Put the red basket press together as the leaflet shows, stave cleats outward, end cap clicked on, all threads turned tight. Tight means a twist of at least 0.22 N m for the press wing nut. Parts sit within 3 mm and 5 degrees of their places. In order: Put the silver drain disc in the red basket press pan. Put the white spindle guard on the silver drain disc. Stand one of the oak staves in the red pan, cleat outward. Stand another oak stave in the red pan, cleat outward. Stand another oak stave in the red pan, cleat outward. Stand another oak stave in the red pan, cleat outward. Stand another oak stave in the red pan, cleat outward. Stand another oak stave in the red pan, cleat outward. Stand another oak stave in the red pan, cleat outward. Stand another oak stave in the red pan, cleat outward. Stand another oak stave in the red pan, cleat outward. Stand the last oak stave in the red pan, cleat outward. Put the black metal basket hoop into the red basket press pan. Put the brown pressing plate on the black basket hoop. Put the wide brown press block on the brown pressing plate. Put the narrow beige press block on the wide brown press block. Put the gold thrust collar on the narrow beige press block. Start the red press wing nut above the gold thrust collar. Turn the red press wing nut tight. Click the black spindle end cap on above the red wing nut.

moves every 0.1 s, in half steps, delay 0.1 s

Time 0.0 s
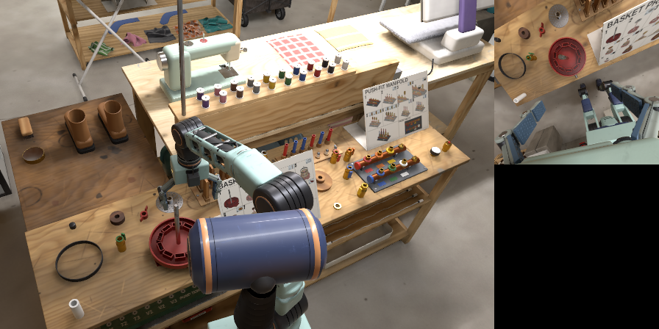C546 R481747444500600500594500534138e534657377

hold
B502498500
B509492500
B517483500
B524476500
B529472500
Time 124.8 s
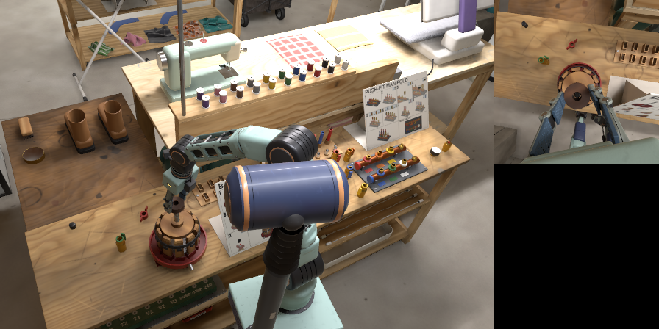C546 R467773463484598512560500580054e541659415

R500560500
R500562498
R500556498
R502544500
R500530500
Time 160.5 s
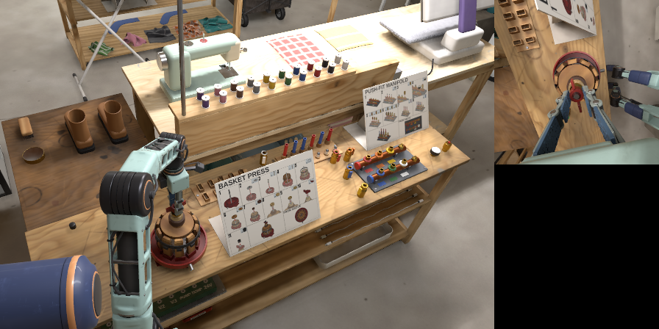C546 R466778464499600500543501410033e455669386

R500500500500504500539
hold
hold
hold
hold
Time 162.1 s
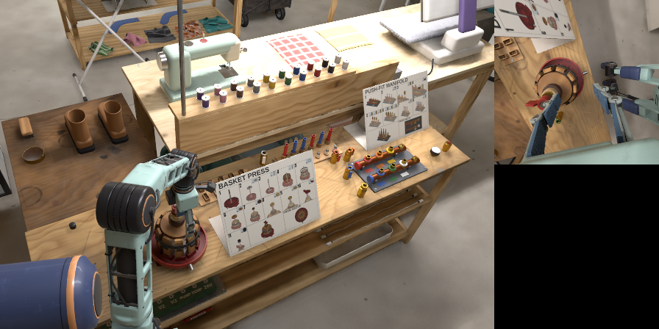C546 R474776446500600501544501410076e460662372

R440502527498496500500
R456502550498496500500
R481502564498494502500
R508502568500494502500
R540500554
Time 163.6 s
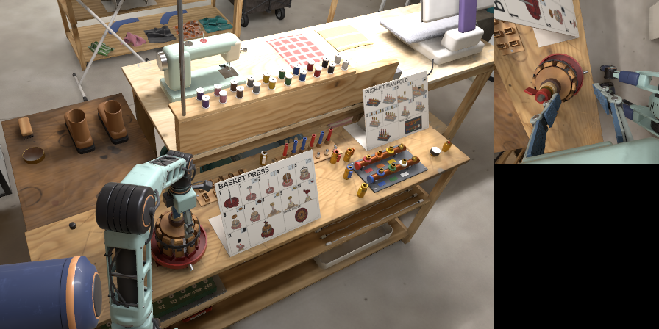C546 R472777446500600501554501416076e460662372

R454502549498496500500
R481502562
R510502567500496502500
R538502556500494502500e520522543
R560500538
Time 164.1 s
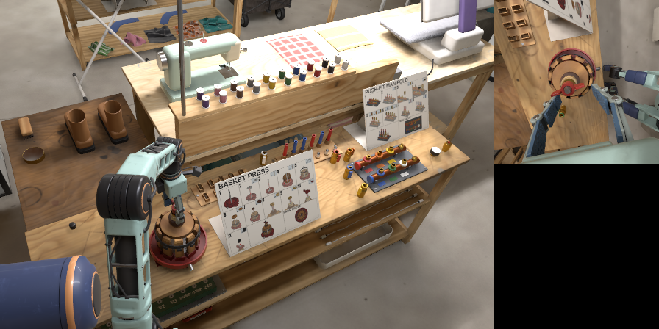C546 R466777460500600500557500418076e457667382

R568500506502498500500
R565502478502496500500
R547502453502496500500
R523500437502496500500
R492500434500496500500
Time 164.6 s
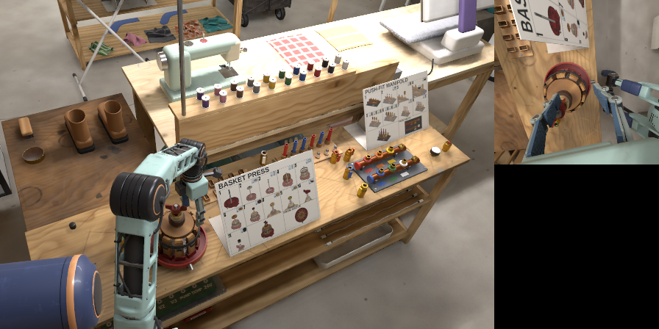C546 R481778457499600501560501420076e463667383

R466500443498496500500
R443500467498496498500
R434500493500496498500
R439500523498496500500
R454502549498496500500
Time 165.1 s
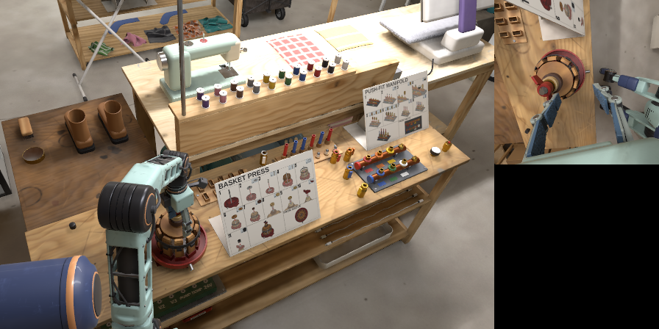C546 R469778448500600501563501422076e460662373

R481502564500496500500
R506502566500496502500
R536502557500496502500
R560502538500496500500
R567500509502496500500
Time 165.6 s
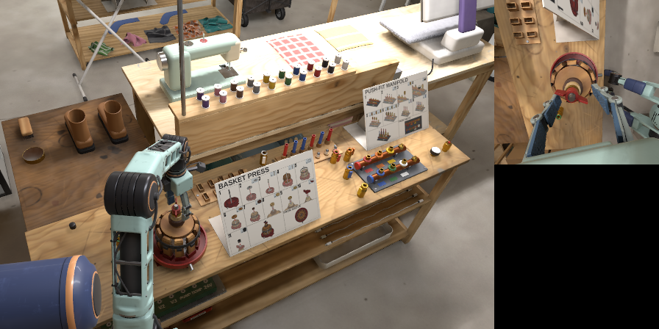C546 R470778463500600500566500425076e459668385

R566500480502496500500
R549500453502496500500
R528502438500496500500
R495500436500496500500
R468500443500496498500
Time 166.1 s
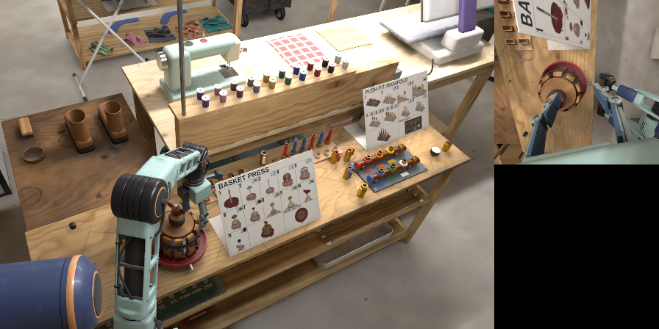C546 R482779454499600501569501428076e464666381

R445500463498496498500
R434500493498496500500
R439502525498496500500
R451502547498496500500
R477502563500496500500
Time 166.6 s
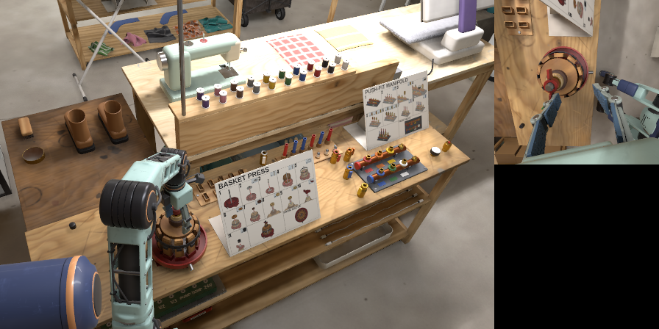C546 R468779451500600500571500430076e460663375

R504502566500496500500
R521502551500496502500
R524502530502498502480
R504504511
R480506502
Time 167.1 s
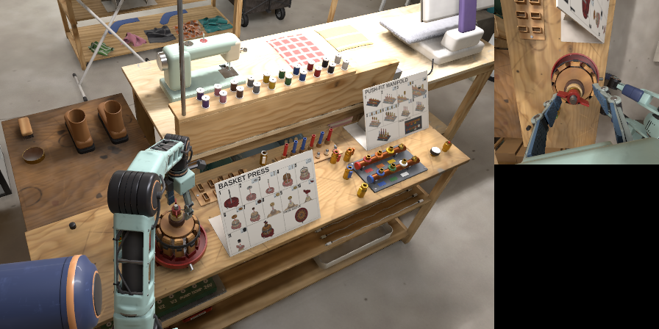C546 R469779464499600500574501432070e460669386

R479506498
R492502499
hold
R500500500500500500462
R500500500
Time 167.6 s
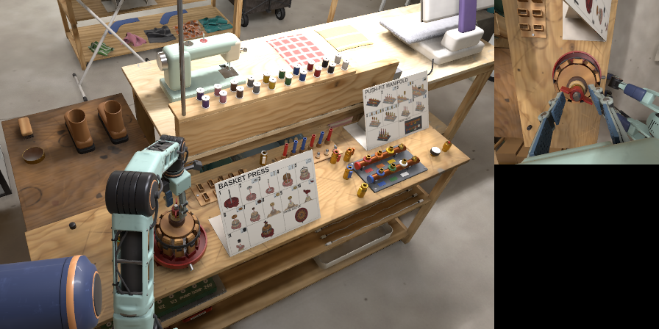C546 R466780464499600501573501432053e459669387

hold
hold
hold
hold
hold
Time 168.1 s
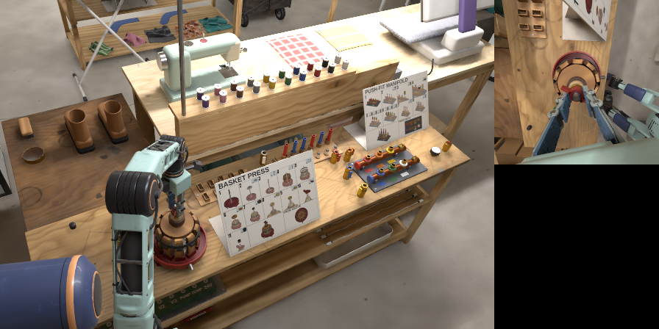C546 R466780464499600501573501432029e459669387

hold
R498500500500518500500
R498500500500536500500
R500500500500542500500
R500500500500542500500
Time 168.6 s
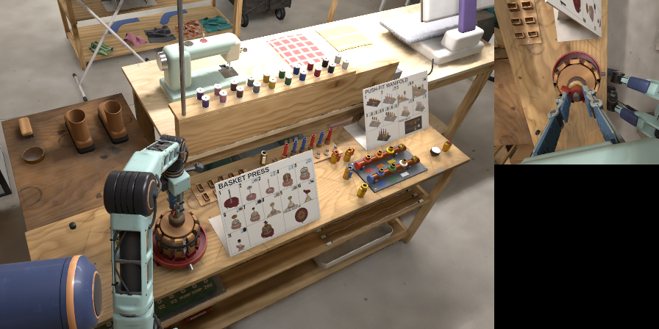C546 R466780464499600501561501421029e458669387

R500500500500542500500
R500500500500542500500
R500500500500544500500
R500500500500542500500
R500500500500526500500
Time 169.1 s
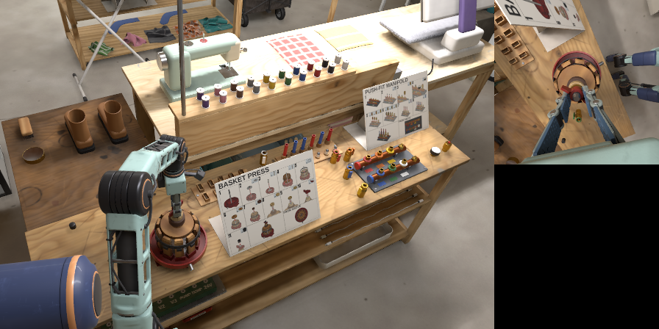C546 R466780464500600501525501403029e456669387

hold
hold
R500500500500504500521
hold
hold
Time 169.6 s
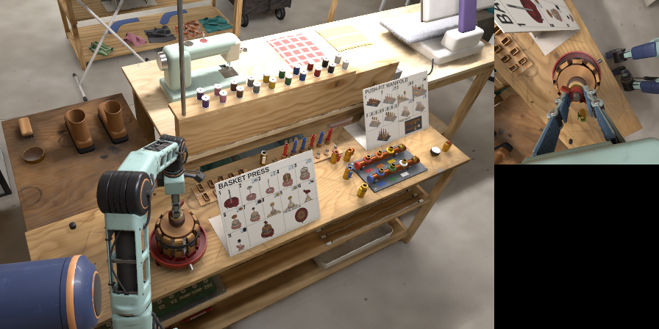C546 R466780464500600501518501402042e455669387

hold
hold
hold
R498466500
R494434501
R468432504500498500500
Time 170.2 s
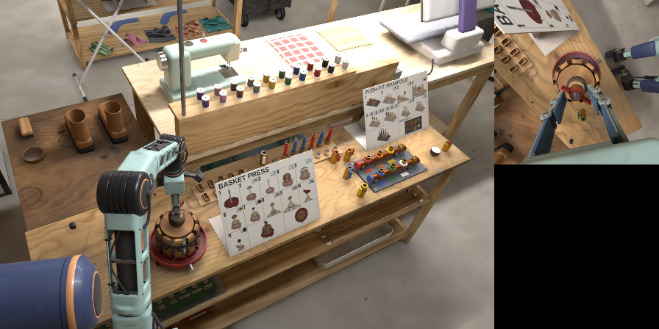C546 R466775464500600501518501402050e455668384

R437456511500494500500
R409504516498492500500
R397548516498492500500
R391568517500492500500
R391570515500490500500
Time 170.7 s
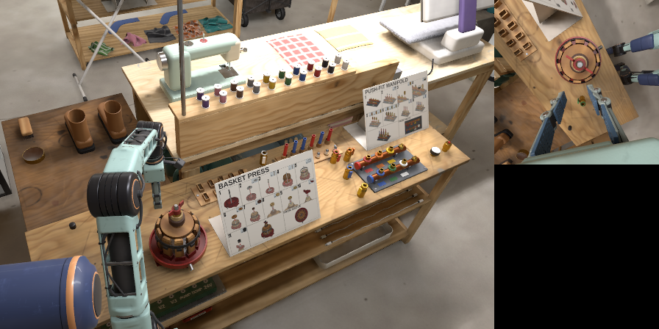C546 R448772467499600500523500403050e449669386

R393568515500490500500
R391568517502490500500
R391568517502492500500
R391568517502492502500
R393568517500490502500
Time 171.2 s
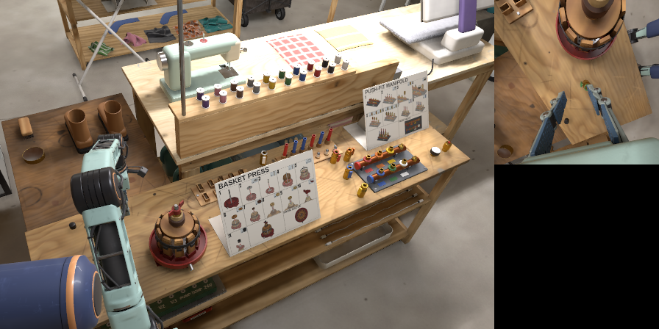C546 R418791472501600500531500405050e435681396

R393568517500490502497
R391568517502490502497
R391568517502492502500
R394568519502492502500
R396568519502490502500
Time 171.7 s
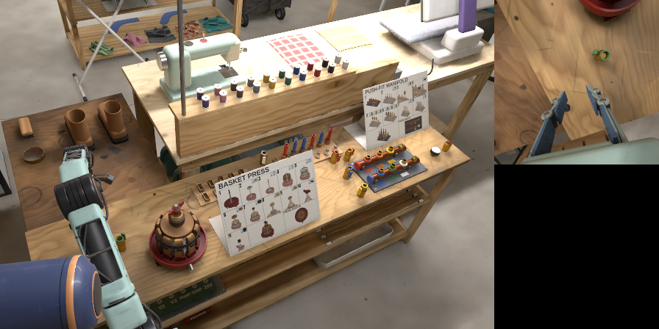C546 R388810476500600499539499408047e420700406

R403562515502492502500
R415558513502492502500
R443554510
R473550507
R493528505
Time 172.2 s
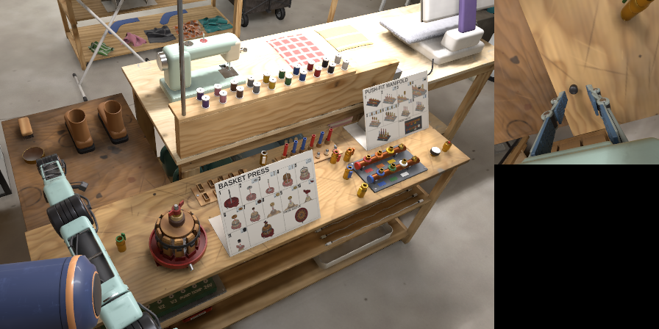C546 R364827480500600499545499411047e408727410

hold
hold
R500498500
R500502500500500500494
R500512502
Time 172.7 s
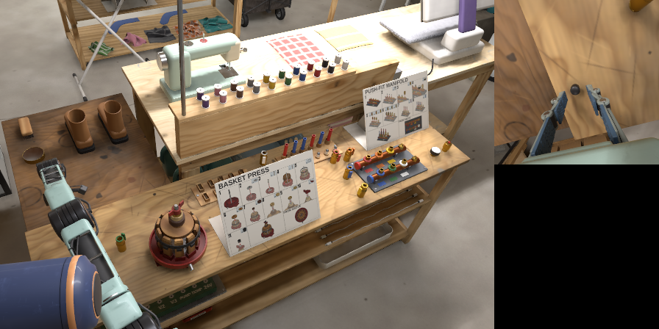C546 R363830481500600500545500411047e408730411

R501524504500500500491
R501528504
R499524504
R500514502
hold
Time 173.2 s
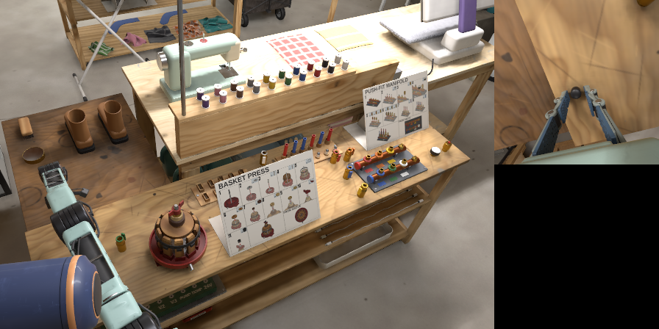C546 R363836481500600500545500411036e408736412

R500500500
R500500500500500500476
R500502500
hold
R500500500
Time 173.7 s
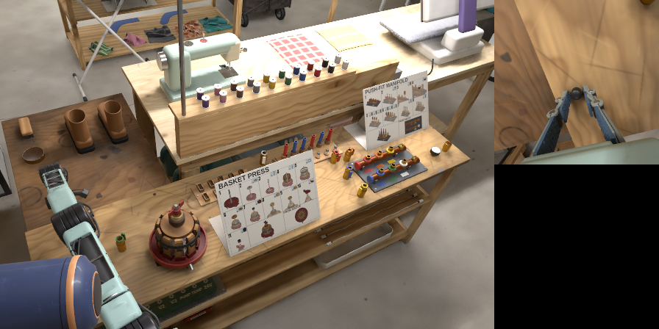C546 R363837481500600500545500411026e408736412

hold
hold
hold
hold
R506468499
R516436497
